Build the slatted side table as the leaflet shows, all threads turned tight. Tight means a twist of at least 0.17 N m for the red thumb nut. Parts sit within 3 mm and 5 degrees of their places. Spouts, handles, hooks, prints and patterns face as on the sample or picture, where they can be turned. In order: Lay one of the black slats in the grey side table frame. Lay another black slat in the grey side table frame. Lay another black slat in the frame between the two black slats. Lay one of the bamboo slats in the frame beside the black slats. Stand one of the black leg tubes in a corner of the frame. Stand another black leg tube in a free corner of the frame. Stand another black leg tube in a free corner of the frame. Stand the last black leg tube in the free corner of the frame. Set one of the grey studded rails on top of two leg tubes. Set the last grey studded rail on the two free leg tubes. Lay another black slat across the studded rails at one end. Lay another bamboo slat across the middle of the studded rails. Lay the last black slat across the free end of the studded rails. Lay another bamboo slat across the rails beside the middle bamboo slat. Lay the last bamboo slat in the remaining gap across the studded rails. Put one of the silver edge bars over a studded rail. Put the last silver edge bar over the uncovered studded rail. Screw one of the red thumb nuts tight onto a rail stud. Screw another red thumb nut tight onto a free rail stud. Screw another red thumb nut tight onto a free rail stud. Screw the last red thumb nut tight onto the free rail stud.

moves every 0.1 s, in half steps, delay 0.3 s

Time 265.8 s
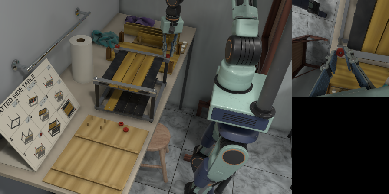C539 R545707600500600501401500485023e596576563

R500500500500604500500
R499500498500604500500
R499500498500602500500
R499500498500602500500
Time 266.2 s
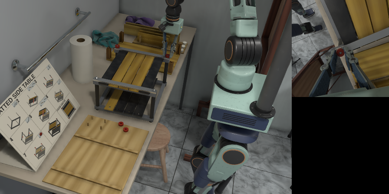C539 R545707600500600500413500550022e591573560

R499500498500604500500
R499502498500604500500
R499502498498602501500
R499502498498604501500e481498490
